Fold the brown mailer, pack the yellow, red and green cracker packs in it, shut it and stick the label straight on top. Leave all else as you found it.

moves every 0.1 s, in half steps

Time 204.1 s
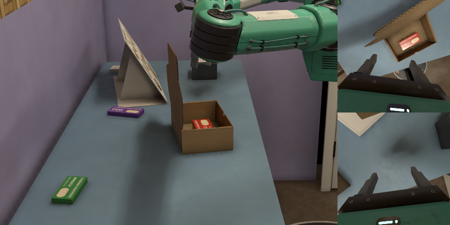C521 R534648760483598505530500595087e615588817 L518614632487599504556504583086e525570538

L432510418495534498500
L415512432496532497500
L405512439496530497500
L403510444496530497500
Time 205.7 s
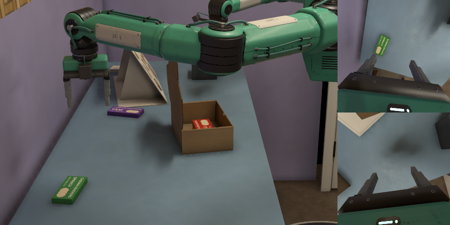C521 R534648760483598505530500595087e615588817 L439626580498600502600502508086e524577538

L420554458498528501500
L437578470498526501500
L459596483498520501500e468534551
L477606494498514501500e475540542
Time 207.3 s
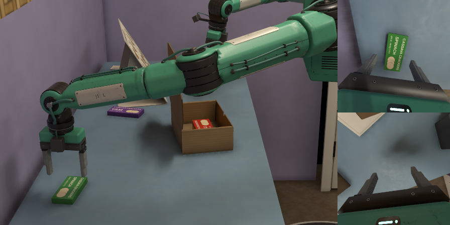C521 R534648760483598505530500595087e615588817 L425672572500600501598500482086e514595556

L506556499
L504552500
L503538501
L503518501
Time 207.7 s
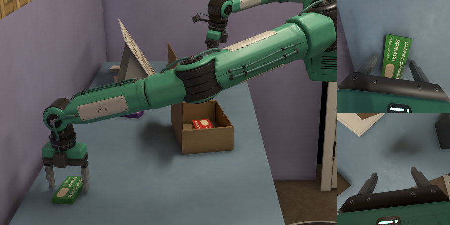C521 R534648760483598505530500595087e615588817 L425683571501600501598499482086e514601559

hold
L503496501
L503496501498498501467
hold
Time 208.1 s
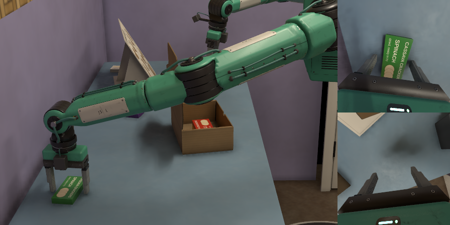C521 R534648760483598505530500595087e615588817 L425684571500600500599500483076e514602559

hold
hold
hold
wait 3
L504496503
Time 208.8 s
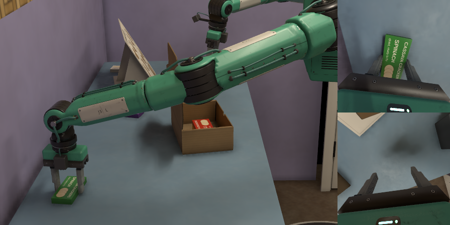C521 R534648760483598505530500595087e615588817 L425684571500600500599500483056e514601559

hold
hold
hold
L504472500501498502500
L509446504501494502500
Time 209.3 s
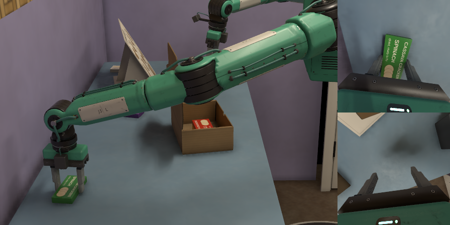C521 R534648760483598505530500595087e615588817 L425682572500600500599500484056e514601558

L526424516501484502500e514456454
L546416532503474501500e524454442
L558412542504468503500
L561416547504466503500
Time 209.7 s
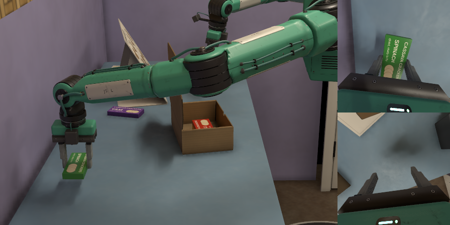C521 R534648760483598505530500595087e616588817 L433666578498600501600502500056e520591545

L562420549503464501500
L562418549503464501500
L563418548504466503500
L562418546504466503500e520472474
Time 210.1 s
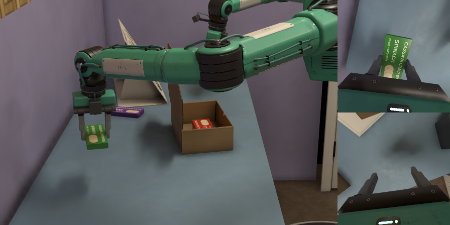C521 R534648760483598505530500595087e615588817 L443651587495600502597504523056e526586536

L562418546503464501500e515468481
L562418549503464501500
L562418549503466501500
L562418546505466502500
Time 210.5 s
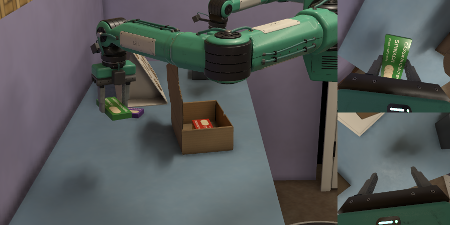C521 R534648760483598505530500595087e615588817 L457633598492600503587506549056e529580532

L562418546505464502500
L562420546505466502500
L562418549505466502500
L562420549505466502500e492470511
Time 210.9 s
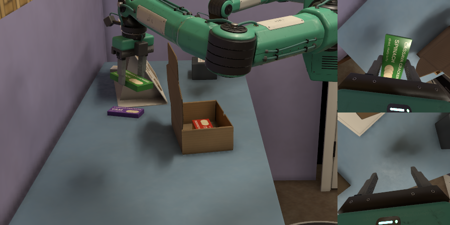C521 R534648760483598505530500595087e615588817 L469616608489599504572505570056e530575531

L562420549505466502500
L561418547505466502500
L561418547507466501500
L561422547507466501500
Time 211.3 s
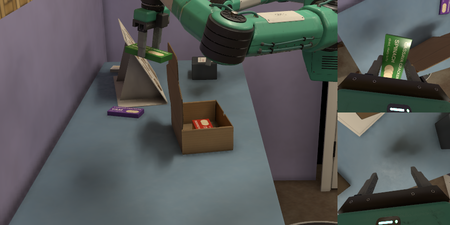C521 R534648760483598505530500595087e615588817 L482599618486599505552503585056e528569534

L561428547505464502500
L558440542505466502500
L539482527504476500500
L516522510502488499500e498502501
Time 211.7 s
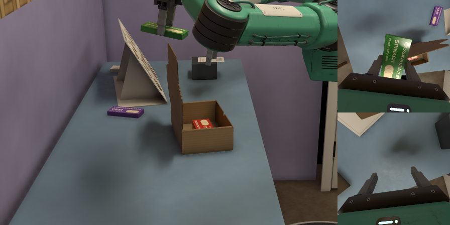C521 R534648760483598505530501595087e615588817 L492588627483598505531500595056e525564539

L503528501
hold
L502500499
hold
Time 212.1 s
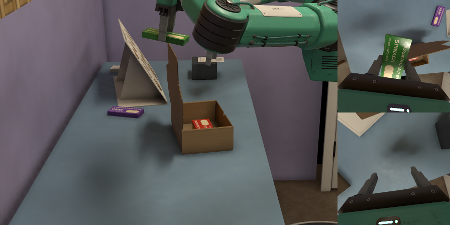C521 R534648760483598505530500595087e615588817 L492592627484599505530500595056e525564538

hold
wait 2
L502500499
hold
hold
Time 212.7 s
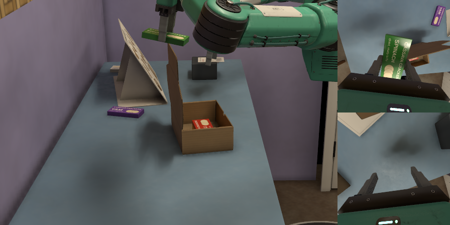C521 R534648760483598505530500595087e615588817 L492592627484599505530500595056e525564538

hold
B498498504
B490493515
B479485530
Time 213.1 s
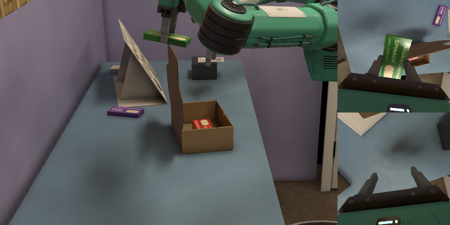C521 R533649758483599504527500596087e614588817 L495593624484599504527500596056e529564537

L509494500501500502500 B469477545
B461471557
B455466567
L501498502 B453463572
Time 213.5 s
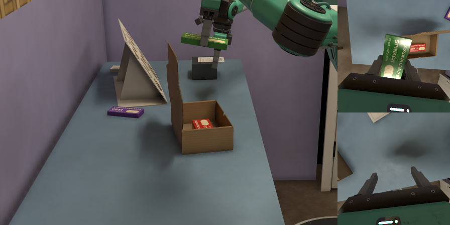C521 R538648746482598501510500599087e607588818 L523592607483598502510500599056e567564528

B453462572
B454464569
B459468562
B466474551
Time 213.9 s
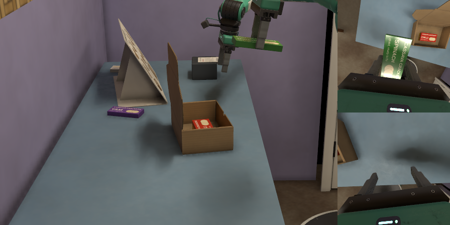C521 R543648735482598498491500600087e597588818 L556592596482598498491500600056e616564526

B475481538
B486490522
hold
hold
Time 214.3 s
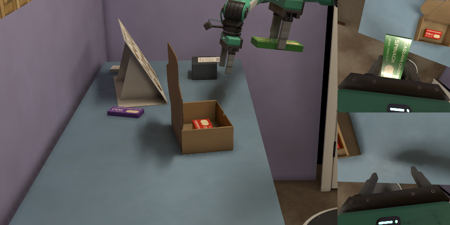C521 R545648731483598497485501599087e593588817 L565592593483598497485500599056e634565528

hold
hold
hold
hold
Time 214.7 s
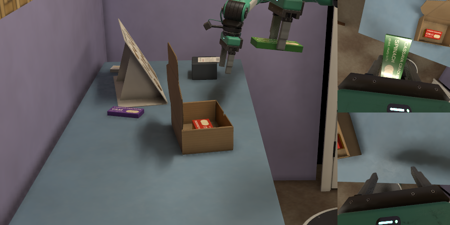C521 R545648731483598497485500599087e593588818 L565592593483598497485500599056e634564528

hold
hold
hold
hold
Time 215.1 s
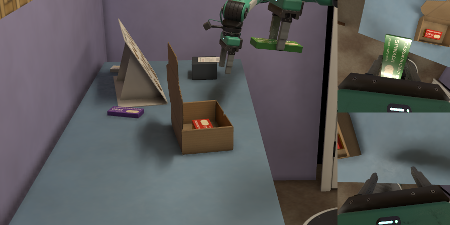C521 R545648731483598497485500599087e594588818 L565592593483598497485500599056e634564528

L503474501500502500500
L500454504499508498500
L488462524496522497500
L474492545495536496500
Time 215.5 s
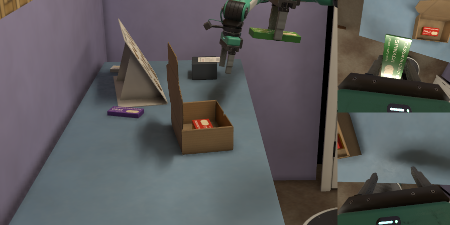C521 R545648731483598497485500599087e594588818 L563586596484599498496501600056e631562530

L462532561495542496500
L457562565495544496500
L456576568495544496500e435520540
L457576565495544496500
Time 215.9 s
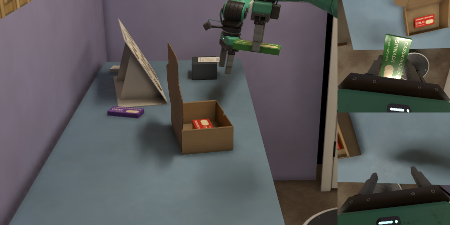C521 R545648731483598497485500599087e593588818 L554599610488599499528504596056e618565537

L458576567495544496500
L458576567495544496500
L456576568495544496500
L458576567497544495500
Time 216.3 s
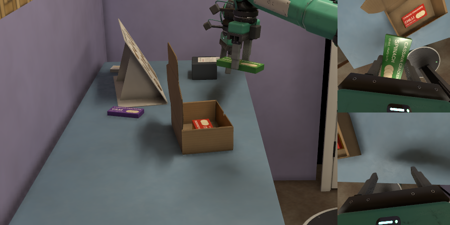C521 R545648731483598497485500599087e594588818 L544616624492600499558506582056e604571548

L456576568498544496500e444530561
L457576565498544496500
L457574565499544498500
L457576565499544498500
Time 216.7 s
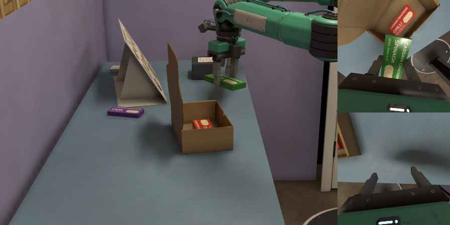C521 R545648731483598497485500599087e594588818 L535633638495600500581504559056e593578561

L455574566500544496500
L456576568500544496500
L457574565500544496500
L458572562499542498500e466534583
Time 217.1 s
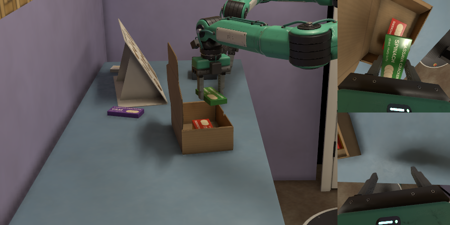C521 R545648731483598497485500599087e594588818 L525649652499600500595500530056e585587577

L466560552499534498500e474526575
L474544541500526500500
L485522519500516500500
hold
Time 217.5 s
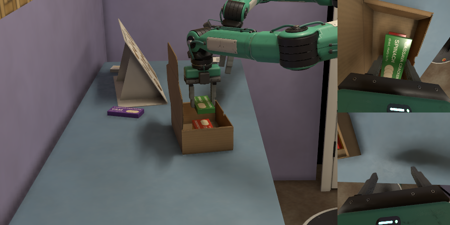C521 R545648731483598497485501599087e594588818 L520658659501600500599500513056e581591589

hold
hold
hold
hold
L504520498501498502500
